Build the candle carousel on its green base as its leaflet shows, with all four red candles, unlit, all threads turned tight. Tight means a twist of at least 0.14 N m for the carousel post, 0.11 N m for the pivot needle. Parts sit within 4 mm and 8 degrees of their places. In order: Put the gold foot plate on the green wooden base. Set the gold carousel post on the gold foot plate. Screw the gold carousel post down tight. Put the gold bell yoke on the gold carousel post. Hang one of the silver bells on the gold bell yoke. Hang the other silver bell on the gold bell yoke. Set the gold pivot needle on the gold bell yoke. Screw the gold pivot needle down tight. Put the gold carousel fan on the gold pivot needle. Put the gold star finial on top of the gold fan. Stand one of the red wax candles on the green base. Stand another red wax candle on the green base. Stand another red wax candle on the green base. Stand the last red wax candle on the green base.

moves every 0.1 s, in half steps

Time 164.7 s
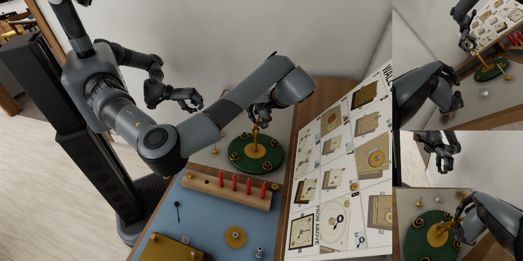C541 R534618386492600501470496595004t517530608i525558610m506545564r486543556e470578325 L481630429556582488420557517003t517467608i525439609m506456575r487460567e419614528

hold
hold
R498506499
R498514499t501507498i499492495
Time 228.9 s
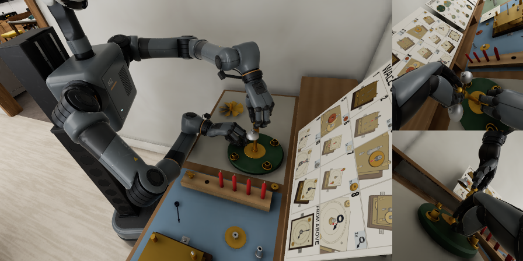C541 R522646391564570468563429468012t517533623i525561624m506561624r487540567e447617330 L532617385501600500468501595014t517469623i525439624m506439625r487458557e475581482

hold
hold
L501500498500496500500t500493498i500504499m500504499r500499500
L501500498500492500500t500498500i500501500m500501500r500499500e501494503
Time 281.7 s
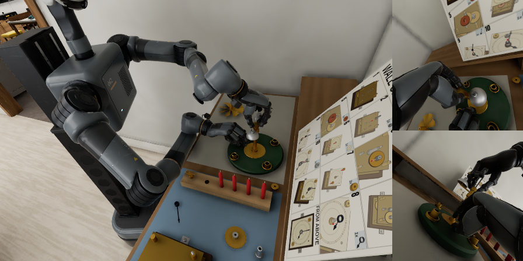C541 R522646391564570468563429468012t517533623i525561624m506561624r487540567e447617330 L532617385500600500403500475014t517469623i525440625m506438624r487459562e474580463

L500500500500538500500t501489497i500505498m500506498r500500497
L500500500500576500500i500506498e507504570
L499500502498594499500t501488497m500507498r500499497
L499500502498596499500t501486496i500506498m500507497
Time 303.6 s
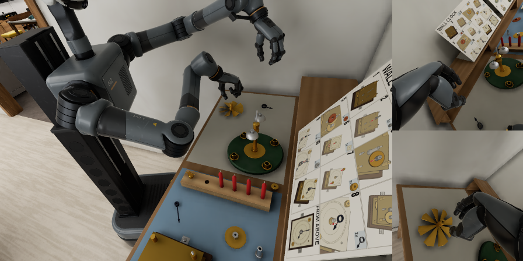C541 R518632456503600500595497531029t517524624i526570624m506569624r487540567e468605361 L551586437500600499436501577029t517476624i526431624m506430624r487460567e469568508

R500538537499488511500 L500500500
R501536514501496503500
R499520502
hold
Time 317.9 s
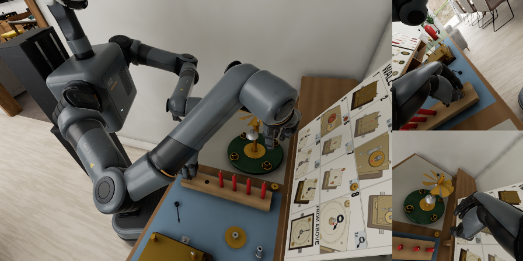C541 R536600347500600500565500576029t517524624i526569625m506570625r487541566e445591311 L471643359500600500538500592001t517462624i524444624m506445625r487460567e471596468

L499502502t500495500i500504500m500505500
Lt500499499i500499500m500501500
Lt500495498i500501499m500502499r500500499
Lt501491496i500504498m500503497r500500497
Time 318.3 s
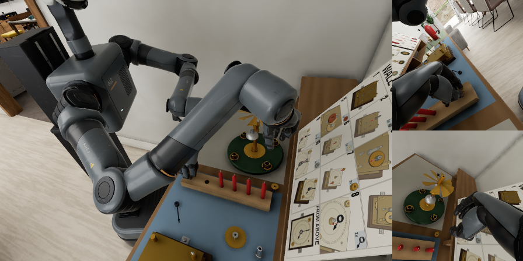C541 R536600347500600500565500576029t517524624i526569625m506570625r487541566e445591311 L471643359500600500538500592000t517461624i524444624m506446625r487460566e471596469

Lt501489496i500505498m500504497
Lr500500497
Lt501491497i500505498r500500497
Lr500500497
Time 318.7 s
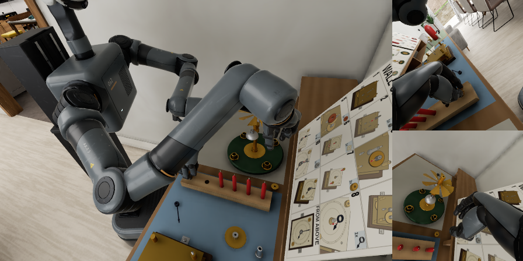C541 R536600347500600500565500576029t517524624i526569625m506570625r487541566e445591311 L471643359500600500538500592000t517460623i524445624m506446624r487460562e471597469

Lr500500497
L500494500
L500488500r500499497e505486498
L500480500
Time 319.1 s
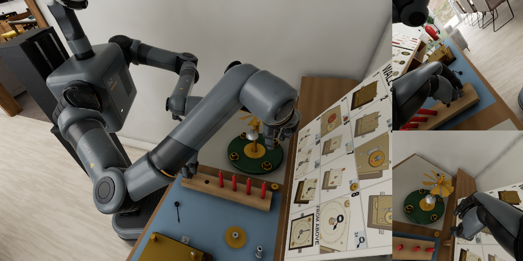C541 R536600347500600500565500576029t517524624i526569625m506570625r487541566e445591311 L471641359500600500538500592000t517460623i524445624m506446624r487459559e472595469

L500472500
L500466500r500499498
L500466500
L499478502
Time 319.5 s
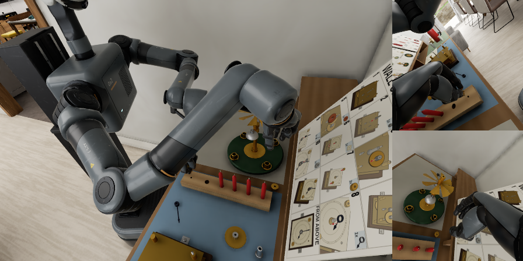C541 R536600347500600500565500576029t517524624i526569625m506570625r487541566e445591311 L471634359500600500538500592000t517460623i524445624m506446624r487458557e473592469

hold
hold
hold
L520468502500486500500
L538434505499470502500
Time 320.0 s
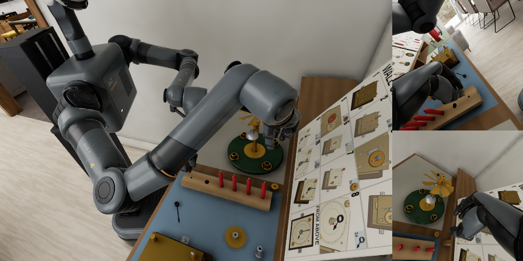C541 R536600347500600500565500576029t517524624i526569625m506570625r487541566e445591311 L473632359500600500534500594000t517460623i524445624m506446624r487458556e473591469

L545422506499466502500
L545424506499466502500
L545424506501464503500
L545426506501464503500
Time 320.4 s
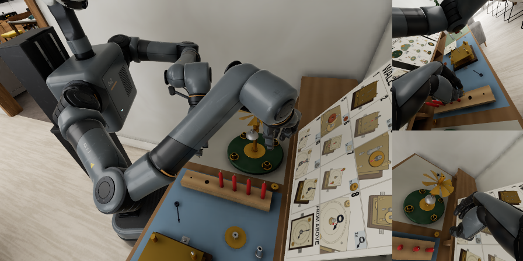C541 R536600347500600500565500576029t517524624i526569625m506570625r487541566e445591311 L483615360498600499508501600000t517460623i524445624m506446624r487458556e475583472

L545424506500466500500
L543424505500466500500
L545424506500464500500e504450497
L545426506499464502500
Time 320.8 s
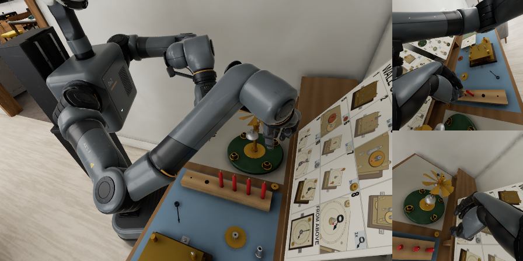C541 R536600347500600500565500576029t517524624i526569625m506570625r487541566e445591311 L493598361498600499481501598000t517460623i524445624m506446624r487458556e476574472

L548432508499464502500
L552440510499466502500
L563458514500466500500
L574480520500464500500
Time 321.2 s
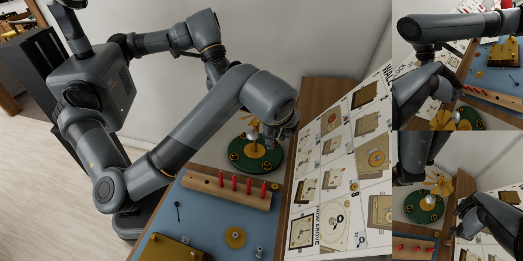C541 R536600347500600500565500576029t517524624i526569625m506570625r487541566e445591311 L505585364497600497455501589000t517460623i524445624m506446624r487458556e476566471

L578494529499464502500
L577498535499466502500
L571500546500466500500
L563498555498464499500e501492528
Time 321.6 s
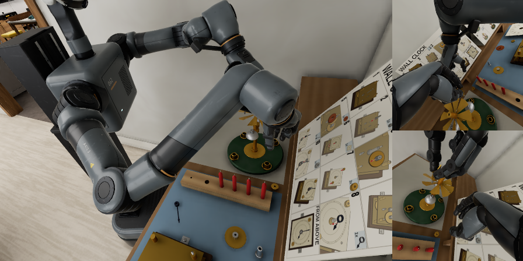C541 R536600347500600500565500576029t517524624i526569625m506570625r487541566e445591311 L521584371497600496433501574000t517460623i524445624m506446624r487458556e476565472

L555496566498464499500
L546498571500466500500
L531512551500476500500
L515524527500488500500
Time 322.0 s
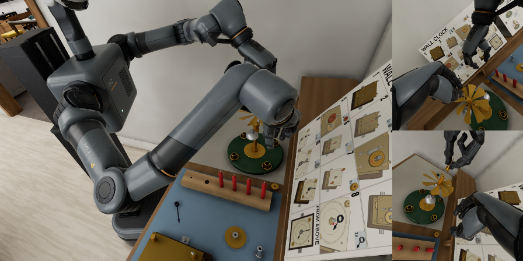C541 R536600347500600500565500576029t517524624i526569625m506570625r487541566e445592311 L531585384498600494417502556000t517460623i524445624m506446624r487458556e476565480

L504518509
L499508502
hold
hold
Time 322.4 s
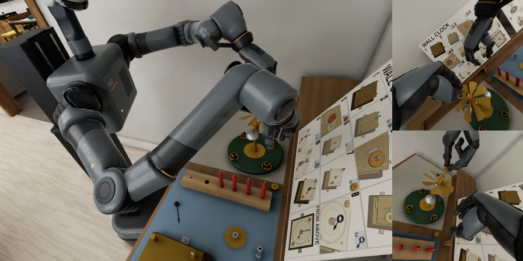C541 R536600347500600500565500576029t517524624i526569625m506570625r487541566e445592311 L532587386498600494416502554000t517460623i524445624m506446624r487458556e476566482

hold
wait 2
L498504495504498497500
L499506490506496497500
L499508493505496498500
